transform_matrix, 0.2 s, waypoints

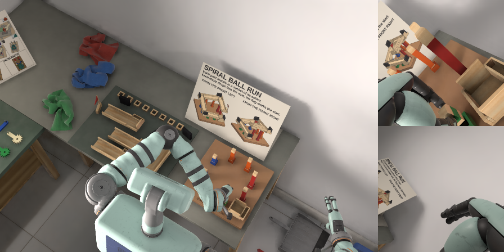R 457 -463 1042, 49 29 -82, 71 41 57, 81, tips 13 -10 103, 18 89 104, 3 90 105. L 403 -111 805, 0 0 -100, -100 1 0, 5, tips 13 -26 104, 13 -50 105, 6 -38 53. Base. Camera -203 -299 2501, 42 25 -87, 53 -85 1
right matrix: -0.501 0.711 0.493 0.457 0.866 0.410 0.287 -0.463 0.002 0.571 -0.821 1.042; gripper: 0.081; thumb: 0.013 -0.010 0.103; index: 0.018 0.089 0.104; middle: 0.003 0.090 0.105
left matrix: -0.015 -1.000 -0.003 0.403 -1.000 0.015 0.002 -0.111 -0.002 0.003 -1.000 0.805; gripper: 0.005; thumb: 0.013 -0.026 0.104; index: 0.013 -0.050 0.105; middle: 0.006 -0.038 0.053
base: 0.000 0.000 0.000

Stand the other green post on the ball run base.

right matrix: -0.500 0.708 0.498 0.457 0.866 0.409 0.288 -0.462 0.000 0.575 -0.818 1.043; middle: 0.003 0.089 0.105
left matrix: -0.016 -1.000 -0.001 0.404 -1.000 0.016 -0.004 -0.110 0.004 0.001 -1.000 0.799; gripper: 0.000; thumb: 0.014 -0.040 0.100; index: 0.015 -0.038 0.101; middle: 0.006 -0.037 0.053
base: 0.000 -0.001 0.001
